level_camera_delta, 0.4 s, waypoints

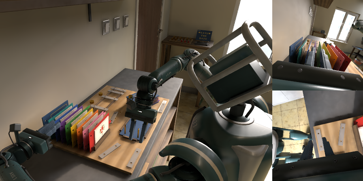R 22 512 585, -16 91 -39, -93 0 37, 30. L -297 491 622, 39 -4 92, 92 -1 -39, 16. Base. Camera 625, 2 47 88, 100 -4 0

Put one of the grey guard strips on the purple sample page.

R499561501500500500500 L499561505500499501500 B500500500
